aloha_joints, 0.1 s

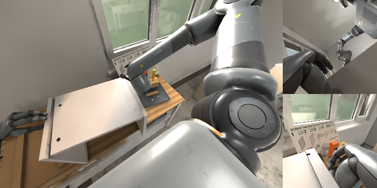R joints 103 76 -119 130 -139 70 -20, 494 -230 1042, 41 23 -88, 51 -86 1, 0, tips 16 41 107, 24 51 108, 6 44 69, -13 41 62. L joints 41 78 -76 84 10 85 51, 471 228 1106, -6 -86 -50, 4 50 -86, 49, tips 17 -14 124, 27 -80 125, 6 -80 124, -13 -40 67. Torso joints 768. Base. Head -33 54. Camera 112 -40 1519, 50 -32 -80, -54 -84 0
[0.711, 1.363, -1.332, 1.468, 0.176, 1.491, 0.891, 0.51, 0.017, -0.014, 0.124, 0.027, -0.080, 0.125, 0.006, -0.080, 0.124, -0.013, -0.040, 0.067, 1.800, 1.333, -2.078, 2.271, -2.420, 1.227, -0.354, 0.00, 0.016, 0.041, 0.107, 0.024, 0.051, 0.108, 0.006, 0.044, 0.069, -0.013, 0.041, 0.062, 0.768, 0.000, 0.000, 0.000, -0.568, 0.934]

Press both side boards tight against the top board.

[0.740, 1.326, -1.343, 1.412, 0.143, 1.549, 0.916, 0.52, 0.017, -0.014, 0.124, 0.026, -0.080, 0.125, 0.006, -0.079, 0.124, -0.013, -0.040, 0.067, 1.780, 1.303, -2.053, 2.332, -2.397, 1.345, -0.244, 0.00, 0.017, 0.042, 0.106, 0.024, 0.051, 0.108, 0.006, 0.044, 0.070, -0.013, 0.041, 0.062, 0.768, 0.000, 0.000, -0.001, -0.567, 0.934]
